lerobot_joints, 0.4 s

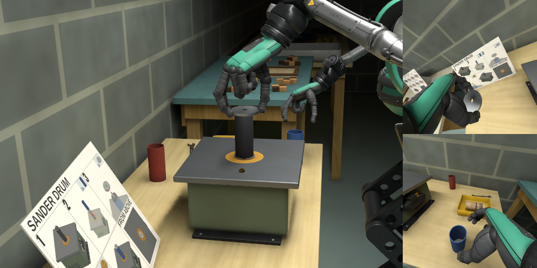R joints 73 114 -101 113 142 -25 -30, 341 -432 151, 4 49 -87, 100 -9 0, 76, tips 15 1 124, 24 92 125, 6 92 126, -10 40 66, -21 39 59. L joints 144 90 -114 135 73 -94 65, 397 334 386, -1 1 -100, -91 -42 0, 48, tips 15 -14 124, 24 -76 126, 6 -78 126, -10 -43 56, -22 -41 51. Torso joints 264. Base. Camera 237 1272 633, 24 -92 -30, -97 -24 -4
{"right_j1.pos": 72.6, "right_j2.pos": 113.7, "right_j3.pos": -100.8, "right_j4.pos": 113.0, "right_j5.pos": 141.8, "right_j6.pos": -24.6, "right_j7.pos": -30.5, "right_grip.pos": 79, "right_thumb_x.pos": 15.2, "right_thumb_y.pos": 1.3, "right_thumb_z.pos": 124.1, "right_index_x.pos": 24.0, "right_index_y.pos": 91.9, "right_index_z.pos": 125.4, "right_middle_x.pos": 6.1, "right_middle_y.pos": 92.4, "right_middle_z.pos": 125.5, "right_ring_x.pos": -9.8, "right_ring_y.pos": 40.1, "right_ring_z.pos": 66.1, "right_little_x.pos": -21.5, "right_little_y.pos": 39.3, "right_little_z.pos": 59.4, "left_j1.pos": 144.2, "left_j2.pos": 90.0, "left_j3.pos": -113.8, "left_j4.pos": 134.9, "left_j5.pos": 72.9, "left_j6.pos": -93.9, "left_j7.pos": 65.3, "left_grip.pos": 50, "left_thumb_x.pos": 15.4, "left_thumb_y.pos": -14.1, "left_thumb_z.pos": 124.3, "left_index_x.pos": 23.7, "left_index_y.pos": -76.4, "left_index_z.pos": 125.5, "left_middle_x.pos": 6.4, "left_middle_y.pos": -77.7, "left_middle_z.pos": 125.5, "left_ring_x.pos": -10.1, "left_ring_y.pos": -43.1, "left_ring_z.pos": 55.9, "left_little_x.pos": -21.9, "left_little_y.pos": -41.5, "left_little_z.pos": 50.9, "t1.pos": 264.4, "forward.pos": 0.0, "left.pos": 0.0, "turn_left.pos": 0.0}

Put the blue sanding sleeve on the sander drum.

{"right_j1.pos": 73.3, "right_j2.pos": 110.3, "right_j3.pos": -104.2, "right_j4.pos": 112.1, "right_j5.pos": 142.5, "right_j6.pos": -21.0, "right_j7.pos": -32.0, "right_grip.pos": 79, "right_thumb_x.pos": 15.3, "right_thumb_y.pos": 1.2, "right_thumb_z.pos": 124.1, "right_index_x.pos": 24.0, "right_index_y.pos": 91.4, "right_index_z.pos": 125.4, "right_middle_x.pos": 6.1, "right_middle_y.pos": 91.8, "right_middle_z.pos": 125.5, "right_ring_x.pos": -9.9, "right_ring_y.pos": 40.8, "right_ring_z.pos": 66.0, "right_little_x.pos": -21.3, "right_little_y.pos": 39.2, "right_little_z.pos": 59.7, "left_j1.pos": 144.2, "left_j2.pos": 89.9, "left_j3.pos": -113.8, "left_j4.pos": 134.9, "left_j5.pos": 72.9, "left_j6.pos": -94.0, "left_j7.pos": 65.3, "left_grip.pos": 34, "left_thumb_x.pos": 16.1, "left_thumb_y.pos": -26.9, "left_thumb_z.pos": 123.4, "left_index_x.pos": 22.9, "left_index_y.pos": -70.1, "left_index_z.pos": 124.7, "left_middle_x.pos": 6.4, "left_middle_y.pos": -71.4, "left_middle_z.pos": 124.3, "left_ring_x.pos": -10.2, "left_ring_y.pos": -43.4, "left_ring_z.pos": 55.7, "left_little_x.pos": -21.5, "left_little_y.pos": -41.5, "left_little_z.pos": 50.9, "t1.pos": 264.4, "forward.pos": -0.1, "left.pos": 0.0, "turn_left.pos": 0.0}
